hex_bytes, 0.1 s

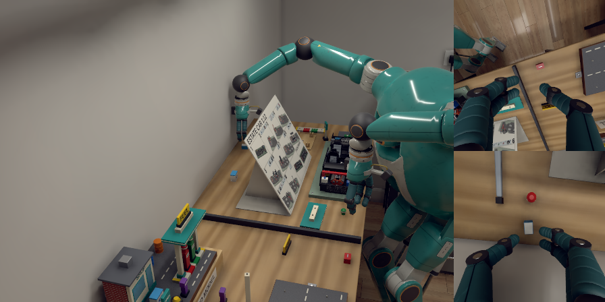R 25 827 1752, 0 100 0, -17 0 -99, 32, tips 0 -25 145, 12 24 146, -12 24 146. L 317 717 1040, 1 100 0, -64 0 -77, 32, tips 0 25 146, 12 -24 146, -12 -24 147. Base. Camera 1688, -3 46 89, 100 6 0

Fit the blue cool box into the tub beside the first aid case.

7FE80781B800800800BF2800800800800800800800800800800800800800800800BE0800800800800800800800800800800800800
